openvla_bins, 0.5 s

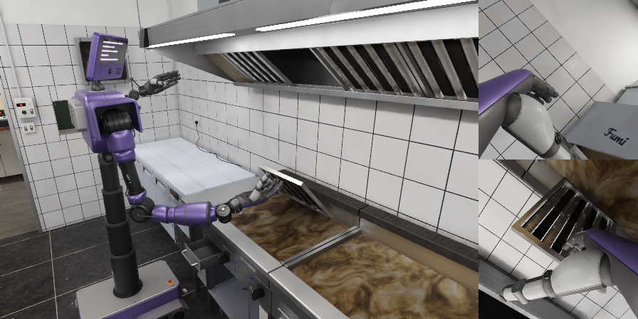R 163 88 1737, 41 -91 0, 73 33 60, 168, tips 113 5 205, 37 207 201, 7 204 202, -22 208 196, -49 203 163. L -545 -656 2418, 93 -8 -36, -24 62 -75, 168, tips 26 18 216, 37 -182 218, 7 -183 219, -22 -184 213, -49 -181 180. Camera 1845, -3 -95 -32

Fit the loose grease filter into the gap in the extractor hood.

128 128 128 128 128 128 212 138 148 124 128 128 128 128 128 128 128 128 128 128 128 128 128 128 128 128 128 128 255 128 128 128 128 128 128 128 128 128 128 128 128 128 128 128
